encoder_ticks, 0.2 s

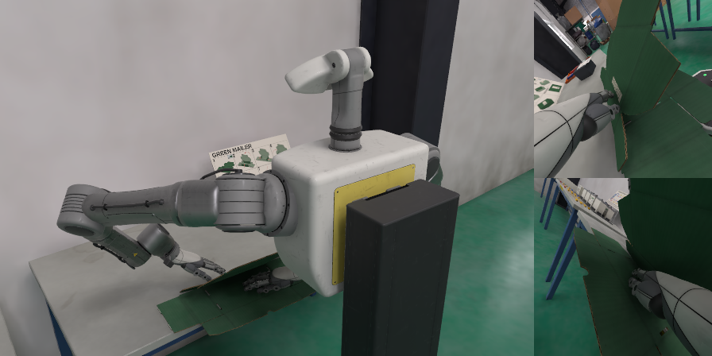R joints 11 38 -70 109 -12 -35 48, 418 -49 766, 15 15 -98, 69 69 21, 34, tips 32 110 94, 29 155 105, 1 165 110, -19 156 105. L joints 67 54 -111 85 -39 25 92, 541 185 842, 0 7 -100, -4 100 7, 42, tips 30 -102 104, 29 -155 104, 5 -166 110, -19 -157 105. Torso joints 834. Base. Camera -628 612 1726, 79 -48 -39, -54 -84 -3
2175,2485,1246,3290,1906,1645,2591,34,32,110,94,29,155,105,1,165,110,-19,156,105,2815,2666,783,3019,1610,2330,3090,42,30,-102,104,29,-155,104,5,-166,110,-19,-157,105,834,0,0,2048

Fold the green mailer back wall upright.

2190,2481,1231,3283,1931,1623,2589,33,31,105,101,28,155,105,3,155,121,-19,156,105,2841,2638,736,3017,1586,2302,3137,40,30,-103,102,29,-155,104,5,-166,110,-19,-157,105,833,0,0,2048
